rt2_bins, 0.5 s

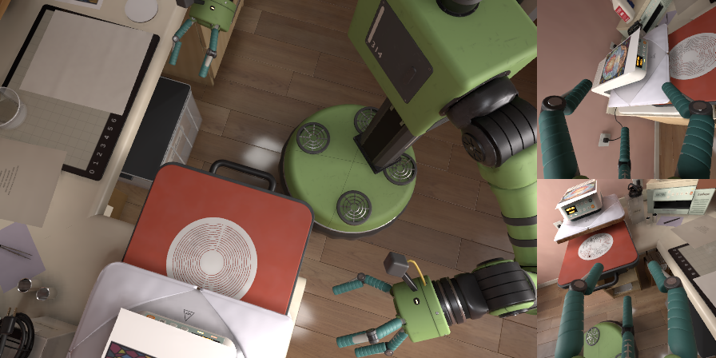R 454 -202 271, 71 57 -42, 69 -67 27, 72. L 450 357 372, 92 -18 -35, -31 -88 -36, 102. Camera 516 239 1015, -12 -21 -97, -88 47 0

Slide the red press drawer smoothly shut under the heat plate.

0 119 184 63 105 132 156 109 128 128 128 128 128 128 0
